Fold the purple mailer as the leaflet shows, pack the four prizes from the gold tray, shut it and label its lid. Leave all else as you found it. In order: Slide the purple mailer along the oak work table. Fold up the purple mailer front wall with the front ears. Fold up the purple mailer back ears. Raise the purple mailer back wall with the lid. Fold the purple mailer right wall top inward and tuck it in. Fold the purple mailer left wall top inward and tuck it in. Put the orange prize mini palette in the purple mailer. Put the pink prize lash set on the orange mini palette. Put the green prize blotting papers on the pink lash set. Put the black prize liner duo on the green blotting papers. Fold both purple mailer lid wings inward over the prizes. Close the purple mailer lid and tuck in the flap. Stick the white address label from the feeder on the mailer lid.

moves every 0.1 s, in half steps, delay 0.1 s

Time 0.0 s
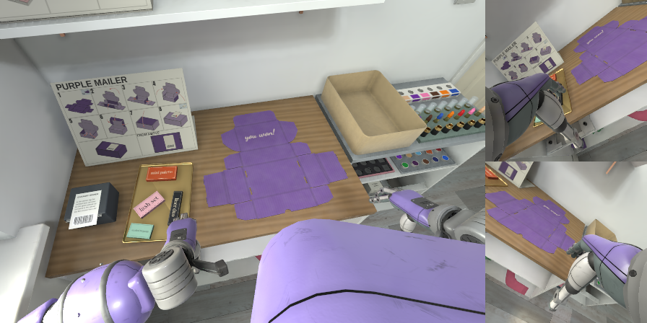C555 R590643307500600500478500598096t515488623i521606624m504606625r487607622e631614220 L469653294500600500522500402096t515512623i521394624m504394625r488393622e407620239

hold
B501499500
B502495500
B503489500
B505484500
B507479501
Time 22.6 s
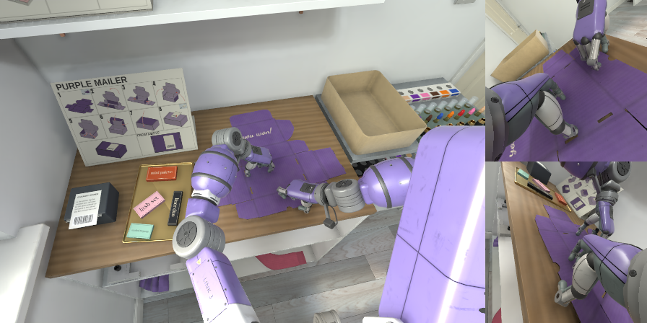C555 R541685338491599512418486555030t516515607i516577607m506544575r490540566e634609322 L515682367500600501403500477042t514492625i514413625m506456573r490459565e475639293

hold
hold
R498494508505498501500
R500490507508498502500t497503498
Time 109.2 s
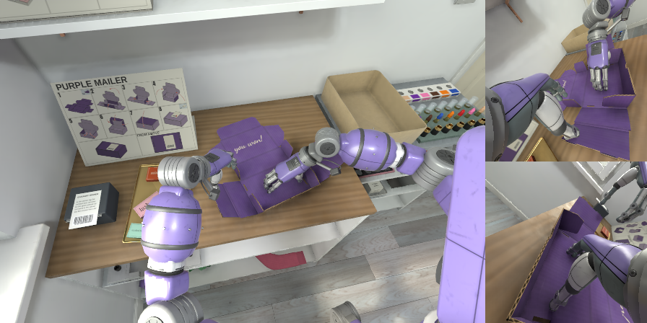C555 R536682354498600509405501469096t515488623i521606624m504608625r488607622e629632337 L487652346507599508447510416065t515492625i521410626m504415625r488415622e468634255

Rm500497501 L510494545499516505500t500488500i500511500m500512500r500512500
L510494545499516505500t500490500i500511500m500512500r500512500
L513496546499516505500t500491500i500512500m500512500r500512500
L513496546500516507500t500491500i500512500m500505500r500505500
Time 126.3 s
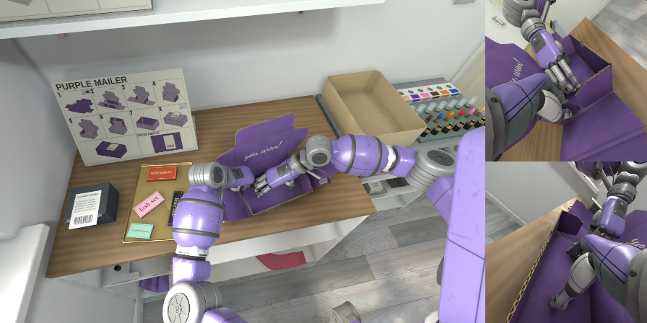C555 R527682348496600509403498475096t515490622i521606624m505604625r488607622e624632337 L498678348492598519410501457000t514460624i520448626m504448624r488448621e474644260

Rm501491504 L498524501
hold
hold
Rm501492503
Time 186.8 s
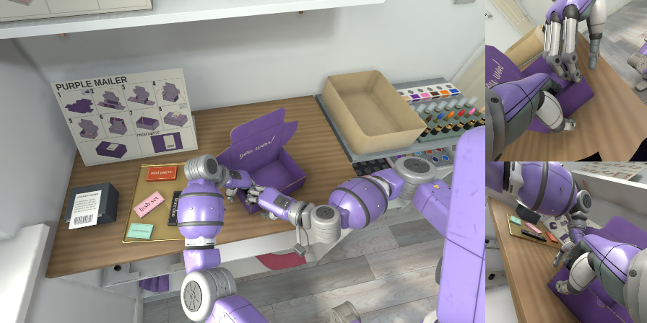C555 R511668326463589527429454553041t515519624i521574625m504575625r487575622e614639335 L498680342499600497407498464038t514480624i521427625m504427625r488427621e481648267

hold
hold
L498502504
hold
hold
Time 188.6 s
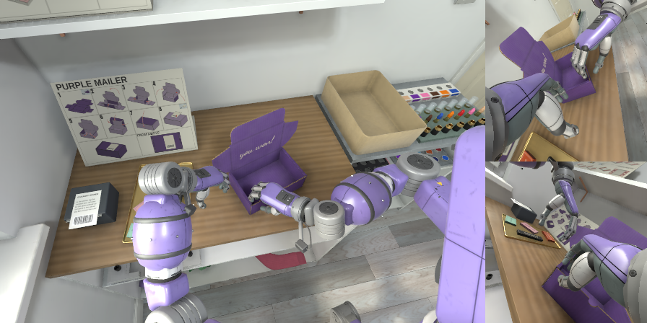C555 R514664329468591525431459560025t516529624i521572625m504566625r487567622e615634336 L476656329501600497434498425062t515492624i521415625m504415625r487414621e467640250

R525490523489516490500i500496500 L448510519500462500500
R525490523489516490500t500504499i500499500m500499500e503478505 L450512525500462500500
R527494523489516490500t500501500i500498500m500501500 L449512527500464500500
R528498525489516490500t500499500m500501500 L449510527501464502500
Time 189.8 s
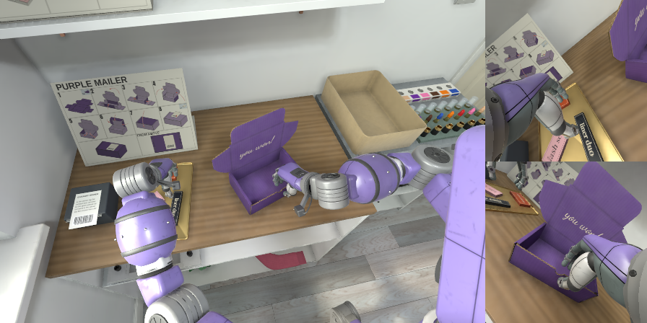C555 R532668342493599512450486585025t515527624i521567625m504567625r487567622e620631337 L442663345503600499512499401062t515492624i521415625m504415625r487414621e470636257

R500514500 L471506517501478502500
L490502506
hold
hold
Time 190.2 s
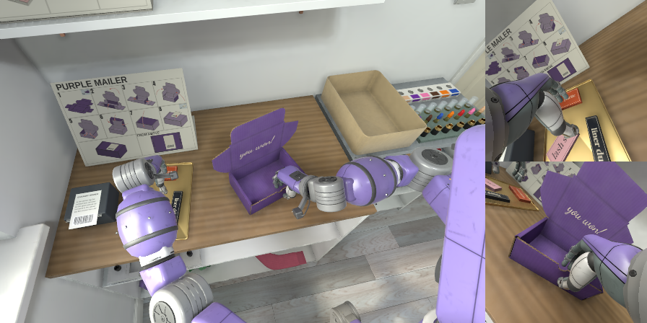C555 R532670342493599512450486585025t515527624i521567625m504567625r487567622e620632337 L437664348503600500526499403062t515492624i521415625m504415625r487414621e471635260

hold
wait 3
L502500499
hold
hold
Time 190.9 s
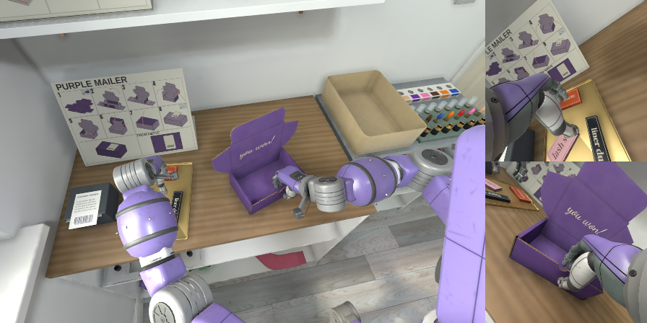C555 R532670342493599512450486585025t515527624i521567625m504567625r487567622e620632337 L437664348502600500525499403062t515492624i521415625m504415625r487414621e470635260

hold
R514502508t500504500i500496500m500495500r500495500
R525504515
R528502516t500504500i500495500m500495500r500495500
R521502513t500503500i500495500m500495500r500495500
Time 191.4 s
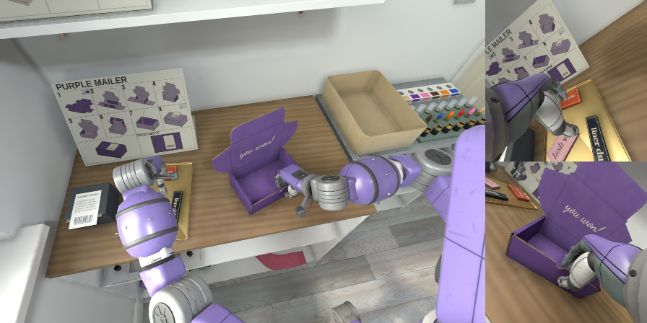C555 R535671344493599512450486585018t515530624i521563625m504563625r487563622e625632337 L437664348502600500525499403062t515492624i521415625m504415625r487414621e470635260

R511502507t500503500i500495500m500495500r500495500
Rt500503500i500495500m500495500r500495500
Rt500504500i500495500m500495500r500494500
Ri500495500m500495500r500495500
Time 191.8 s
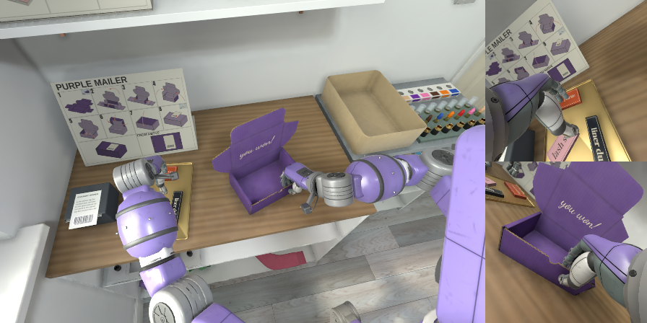C555 R537671346493599512450486585010t515533624i521558625m504558625r487558622e627632337 L437664348502600500525499403062t515492624i521415625m504415625r487414621e470635260

Rt500504500i500495500m500495500r500495500
Rt500504500i500495500m500495500
Rt500504500
Rt500504499i499497499m500499499r500498499
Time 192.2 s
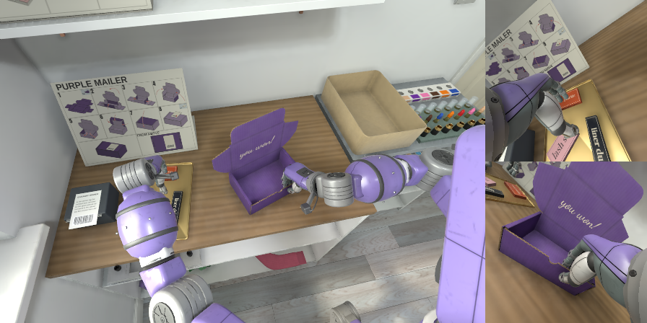C555 R537671346493599512450486585001t515537625i521552626m504552626r487552622e627632337 L437664348502600500525499403062t515492624i521415625m504415625r487414621e470635260

R500500500t501510496i499495497m500498498r501497499
Rt502515494i499492496m500497497
R500500500500502500500
R503500498500506500500t501515495i499491497m501495498r500497499
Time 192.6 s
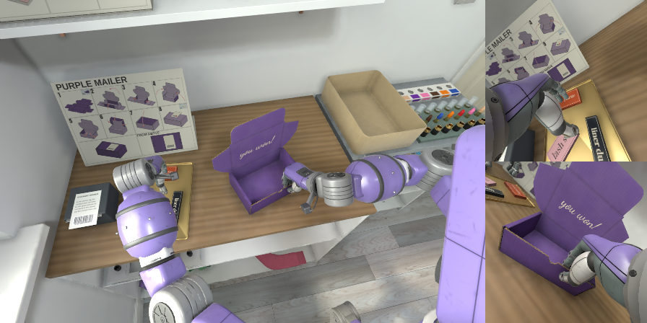C555 R537671346493599512450486585000t515538624i521552625m504552625r488552622e627632337 L437664348502600500525499403062t515492624i521415625m504415625r487414621e470635260

R507498496500512500500
R510498494500514500500
R509500495500512500500m500496498
R505500497500508500500
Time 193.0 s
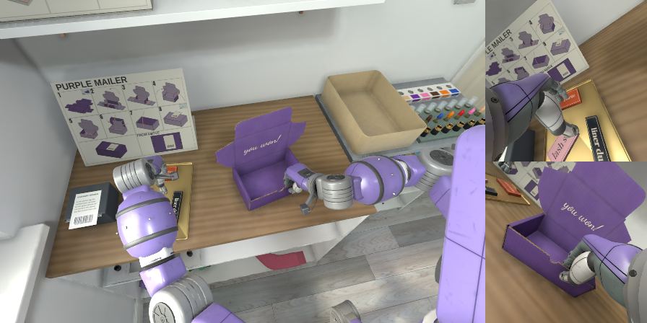C555 R539671345494599513456486589000t515538624i520552626m505551625r487551622e626633337 L437664348502600500525499403062t515492624i521415625m504415625r487414621e470635260

hold
hold
hold
B500501499
B500506496
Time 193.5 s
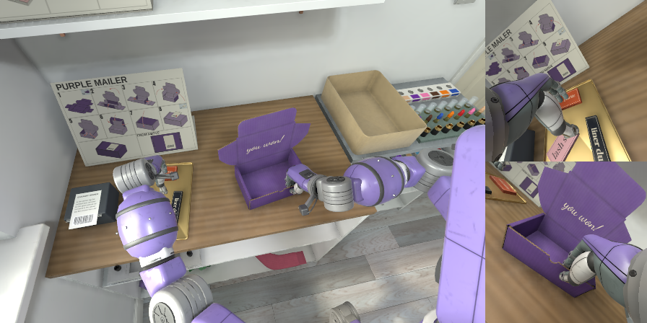C555 R539671345494599513459486590000t515538624i520552626m504551625r487551622e625633337 L437664348502600500525499403062t515492624i521415625m504415625r487414621e470635260

B501512491
L497500499 B502518487
B502524483
B502528480
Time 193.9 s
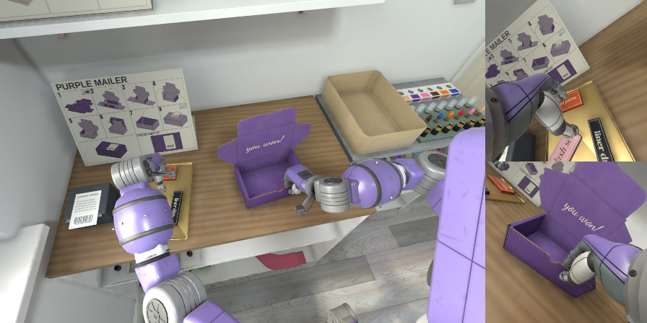C555 R537671344495599513462486592000t515538624i520552626m504551625r487550622e623633333 L435664351502600500522499402062t515492624i521415625m504415625r487414621e465635261

B503532477
B503533477
B503535475
B503535475
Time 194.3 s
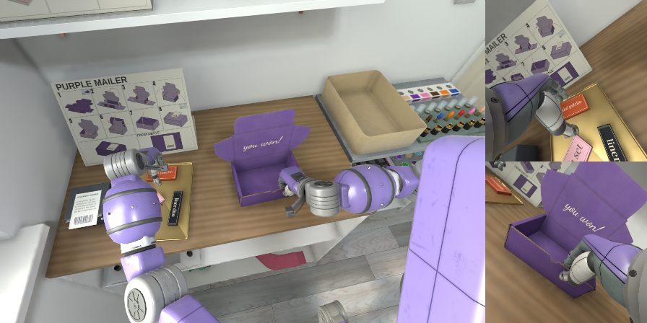C555 R532671343496599513469486594000t515538624i520552626m504551625r487550622e617633326 L431664357502600500515499401062t515492624i521415625m504415625r487414621e455635266

B503533476
B503530478
B503527481
B502523484
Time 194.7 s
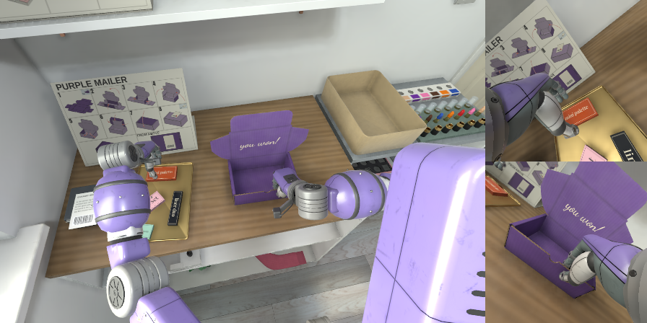C555 R528671342497599514475486596000t515538624i520552626m504551625r487550622e611633319 L427664363502600499508499400062t515492624i521415625m504415625r487414621e445635270

B501517488
B501511491
B500505496
hold
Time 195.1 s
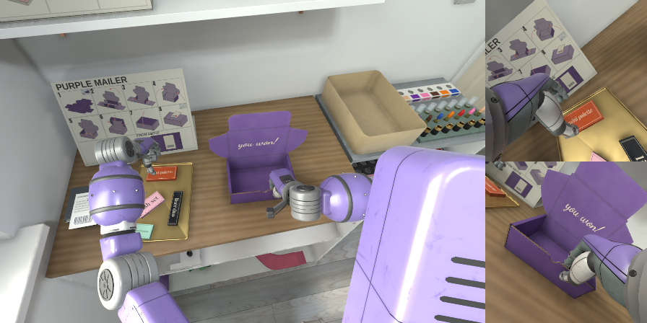C555 R526671342497599514478486597000t515538624i520552626m504551625r487550622e608633317 L426664365502600499505499400062t515492624i521415625m504415625r487414621e441635272

hold
hold
hold
R503500501500496500500 L504522502
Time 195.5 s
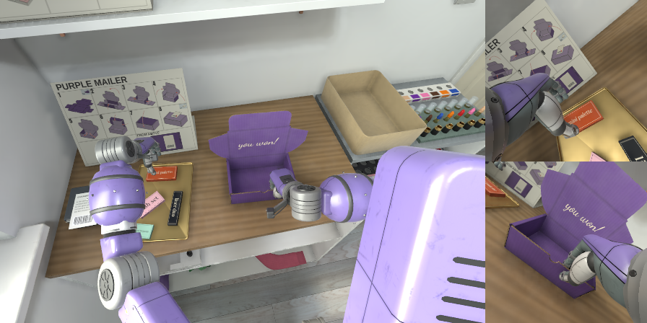C555 R526671342497599514478486597000t515538624i520552626m504551625r487550622e608633317 L426664365502600499505499400062t515492624i521415625m504415625r487414621e441635272

R505500501500492500500 L506544503501500502500
R505500501500490500500 L507554505500500504500
R505500501500490500500t500515495i500490496m500497499 L507554505
R505500501500490500500 L505548501
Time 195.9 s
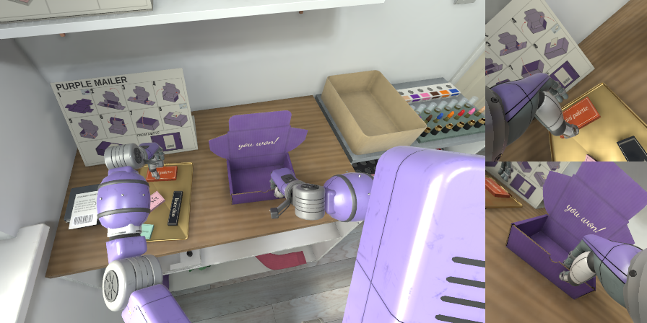C555 R527671342496599514472486595000t515539624i521552626m504551625r488550621e612633316 L428674366500600500505500400062t515492624i521415625m504415625r487414621e443640271

R505500501500492500500 L502538499
R504500500500494500500 L499522494
R502500499 L500510488
L500508488
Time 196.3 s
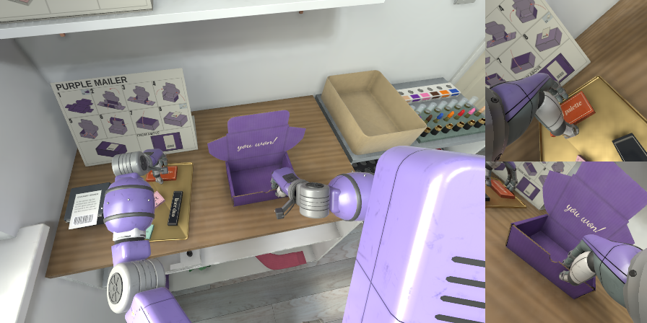C555 R528671342496599513467486593000t516539624i522552626m504551625r488550621e614632315 L428680365500600500506500400062t515492624i521415625m504415625r487414621e442643270

L500510493
L501508497
hold
L500500500
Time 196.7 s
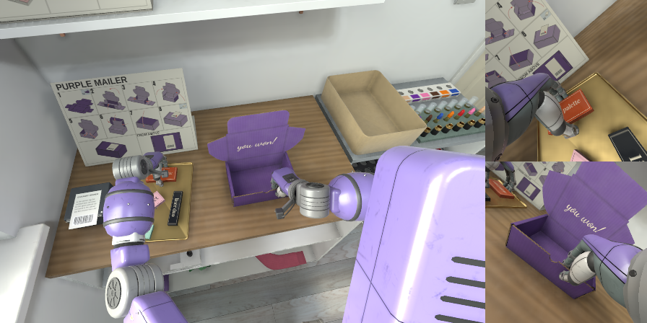C555 R528671342496599513467486594000t516539624i522552626m504551625r488550621e614632315 L428681364500600500505500400062t515492624i521415625m504415625r487414621e442644268

hold
Rt499511496i499492497m500498499 Lt500496500i500503500m500503500r500503500
Rt500504499i500497499m500499500r500499500 Lt500494500i500505500m500505500r500505500
Rt500499500i500501500m500501500r500501500 Lt500494500i500505500r500505500
Rt500499500i500501500r500502500 Lt500495500i500505500m500505500r500505500
Rt500498500i500502500m500502500r500503500 Lt499500500i500505500m500505500r500505500
Rt500498500i500502500m500503500r500503500 Lt500499500i500501500m499500500r500505500
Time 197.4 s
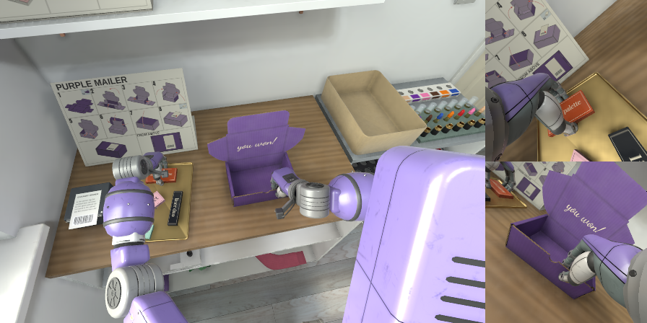C555 R528671342496599513467486593002t516537625i522554626m504552625r488551622e614632315 L428681364500600500505500400052t515487624i521420625m504420625r487420622e442644268

Rt500495500i500507500m500508500r500507500 Lt500494500i500502500r500501500
Rt500490500i500512500m500513500r500510500 Lt500487500i500503500m500500499
Rr500508499 Lt500487499i500505499m501502499r500502500
Rt499495500m500507500r500510500 Lt500489499i499506499m501503500
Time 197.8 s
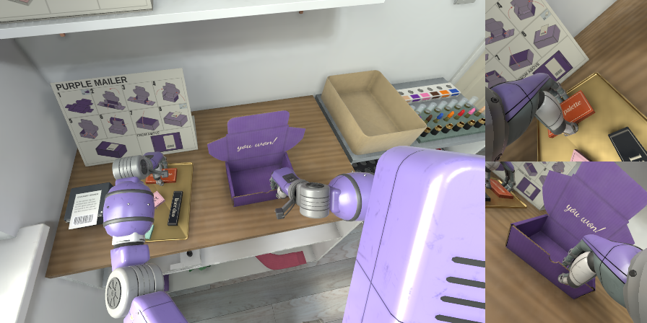C555 R528671342496599513467486593013t516532625i522560626m504560625r488558621e614632315 L428681364500600500505500400052t516487624i521421625m503420625r487421622e442644268

Ri499502500 Lt500489499i499508499m500505500
Lm500504500
Lr501504499
hold
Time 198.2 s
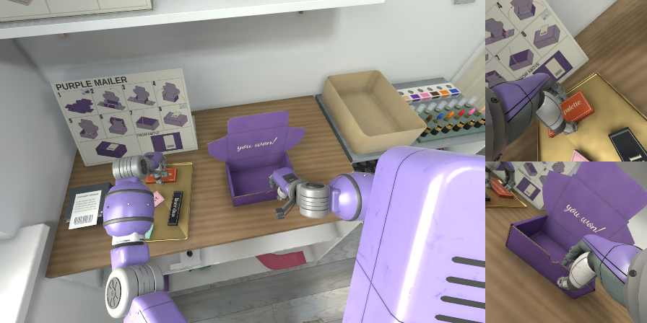C555 R528671342496599513467486593025t515527625i521566626m504567625r487567621e614632315 L428681364500600500505500400050t516487625i521421625m504421625r488422622e442644268

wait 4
R500498500
R500486500
R500472500
R507454500
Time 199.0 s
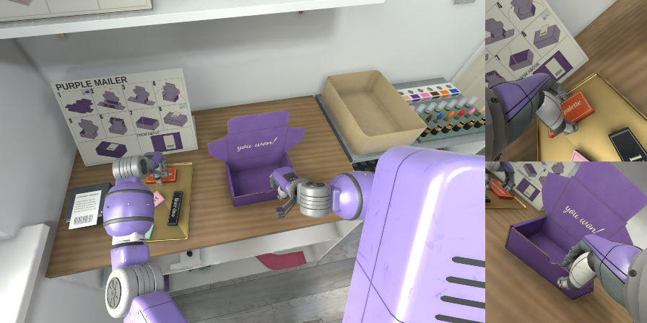C555 R528668342496599513467486593025t515527625i521566626m504567625r487567621e614631316 L428681364500600500505500400050t516487625i521421625m504421625r488422621e442644268

R514446501
R512464500
R504486500
hold
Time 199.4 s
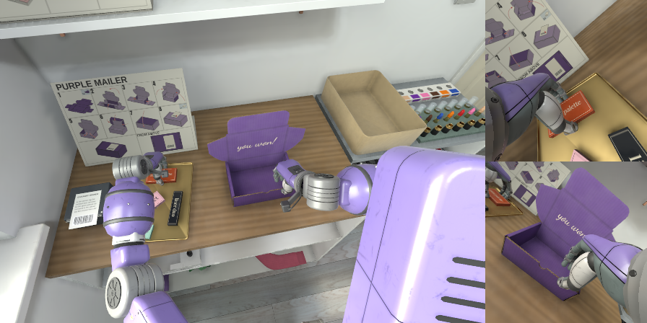C555 R530660342496599513467486593025t515527625i521566626m504567625r487567621e615628316 L428681364500600500505500400050t516487625i521421625m504421625r488422621e442644268

hold
R523490508500502512500i500501500m500501500e539494487 L500468500
R547482514497506523500 L505434497
R561476518497506527500 L531420482501498502500
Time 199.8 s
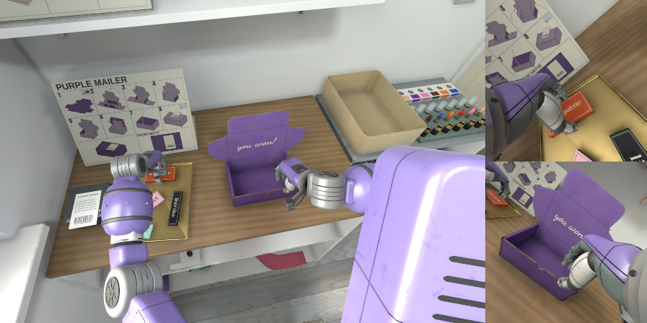C555 R534658344488598513470484594026t515527625i521567626m504567625r487567621e622627313 L428675364500600500505500400050t516487625i521421625m504421625r488422621e441642269

R559478519497506527500 L557428467501496502500
R554478517497506527500 L575448458500496500500t499488498i501507499r500502500
R554480517497506527500 L584462453499496498500
R553480520497506527500 L591470449499494498500
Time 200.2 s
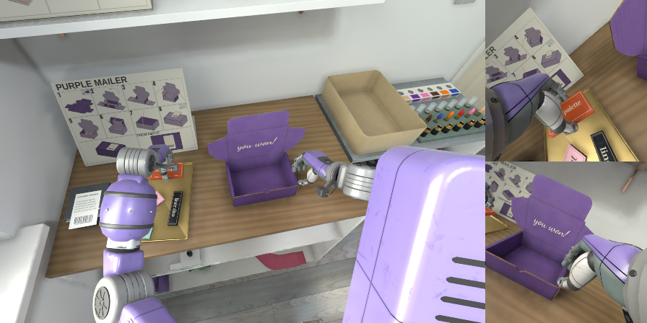C555 R546653347469594512478481596026t515527625i521567626m504568625r487567621e639627303 L443662356499600501508501400050t515487624i522422625m504421625r488422622e437643263

R550480522497506527500 L594472450e495508487
R546480524498506524500 L596476458499496498500e504504502
R545480525499506526500 L602480468497494499500e517504520
R541482527497506527500 L605486490
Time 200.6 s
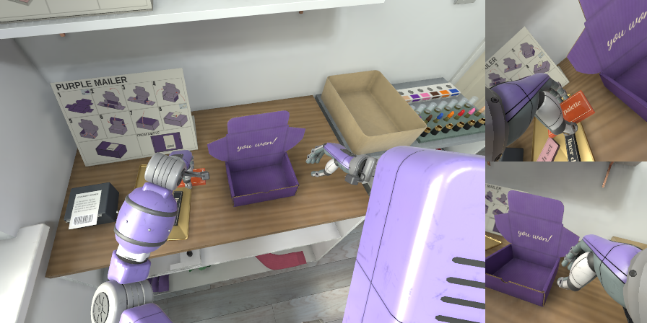C555 R555648352451586512486479597026t515527625i521567626m504568625r487567621e650626292 L464657346499600501513501401050t515487624i522422625m504421625r488421622e438645263

R540484530497506527500 L606492508499496498500
R536484530499506526500 L608496518499496498500
R534482531499506526500 L606498524499496498500
R531480533497506527500 L606500526500496500500
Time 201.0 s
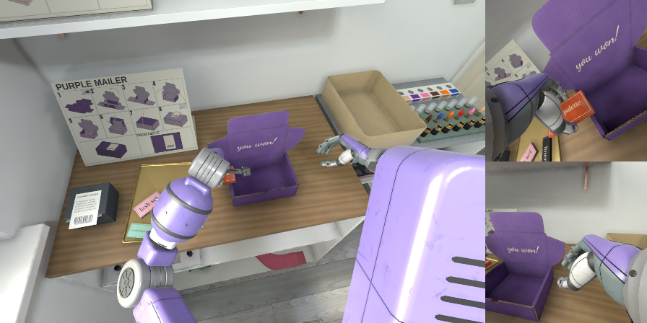C555 R563644359435575513495479598026t515527625i521567626m504568625r487567621e656624285 L487656350500600500516500401050t515487624i522422625m504421625r488421622e450646275

R524480537497506527500 L605500525500496500500t501487499i500506500
R509476548497506527500e497498506 L607502525500496500500
R495474556498506524500 L598510526500496500500
R477474560498506520500 L574540519500496500500e549508520
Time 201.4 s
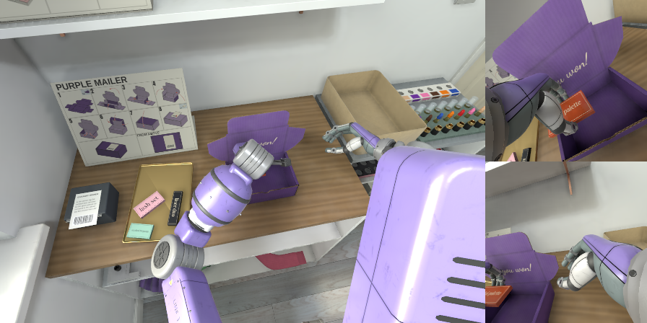C555 R565639368424563514502481598026t515527625i521567626m504568625r487567621e656624285 L508656355500600500519500402050t516487624i522421626m504421625r488421622e462645284

R463476559498504517500 L545570511
R457476557499504514500 L519590505
R459476556500504512500 L507596500
R476486535500504507500 L500576500
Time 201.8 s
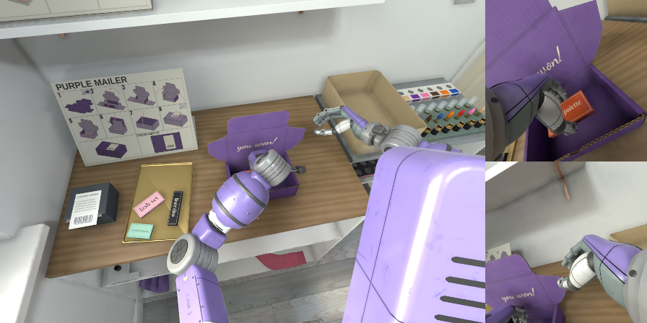C555 R556633382416553516508483598026t515527625i521567626m504568625r487567621e645628297 L516674357500600499520499402050t516486624i522421626m504421625r488421622e470653284

L499554498
R502498499 L499526498
L499508498
hold
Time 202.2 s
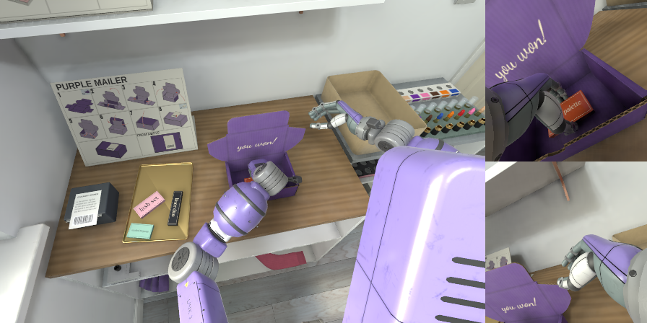C555 R555632383416552517509483598026t515527625i521567626m504568625r487567621e644629298 L516682357500600500520500402050t516487624i522421626m504421625r488421622e470656282

hold
Lt500494500i500503500m500501500r500501500
Lt499500500i499500500m500501500r500500501
Lt500501500i500499500m500499500r500499500
Lt500501500i500498500m500498500r500498500
Lt500502500i501498500m500497500r500497499
Lt500503500i500497500m500497500r500497500
Lt500504500i500497500m500496500r500496500
Lt500502500i499497500
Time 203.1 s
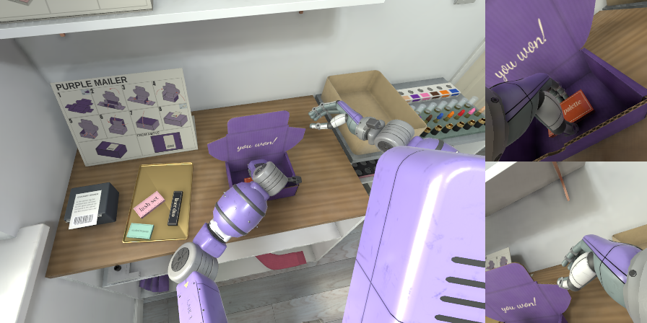C555 R555632383416552517509483598026t515527625i521567626m504568625r487567621e644629298 L516682357500600500520500402057t516490625i522418626m504417625r488418622e470657282

Lt499500500
hold
L500484500
L500454500
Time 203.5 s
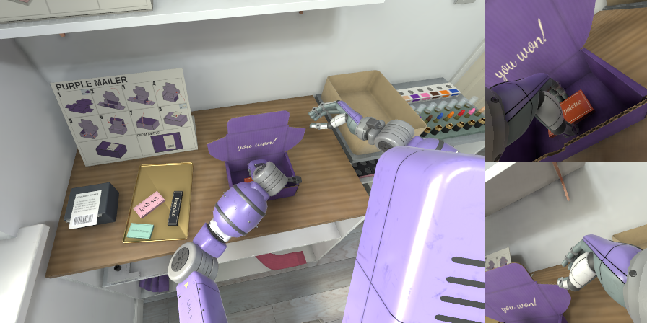C555 R555632383416552517509483598026t515527625i521567626m504568625r487567621e644629298 L516681357500600500520500402061t515491625i521416626m504415625r488415622e470656282

L500424500e500462523
L500404500e500450528
L486410492500498500500e493456520
L463424480500494500500
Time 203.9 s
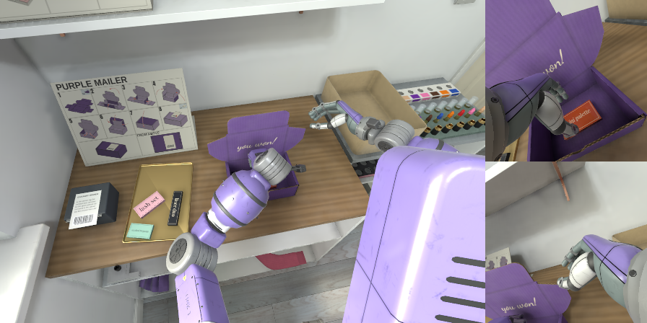C555 R555632383416552517509483598026t515527625i521567626m504568625r487567621e644628298 L515663356500600500521500402061t515491625i521416626m504415625r488415622e469647287

L436450473500488500500
L414478476500484500500
R498500501 L402496478498482501500
L397500479498482501500
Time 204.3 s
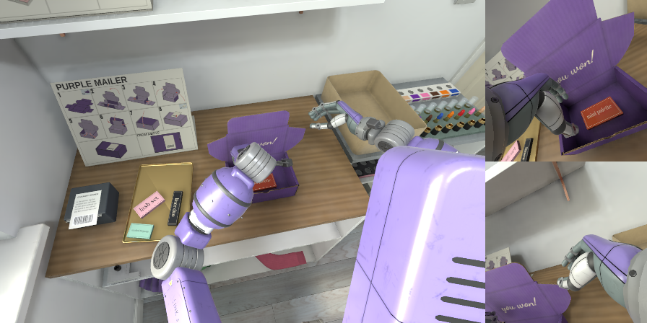C555 R555632383416552517509483598026t515527625i521567626m504568625r487567621e644629298 L498656351500600500531500405061t515491625i521416626m504415625r488415622e459646282

L399500478500482500500e441498458
L400500479500482500500
L398502480500482500500
L400504479500482500500
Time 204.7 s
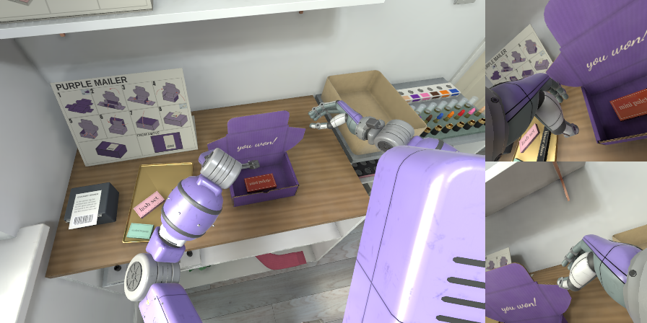C555 R555632383416552517509483598026t515527625i521567626m504568625r487567621e644628298 L476656346500600500544500410061t515491625i521416626m504415625r488415622e447646272

L400508479498482501500
L399512482498482501500
L398518483500482500500
L402522483500482500500e462494450
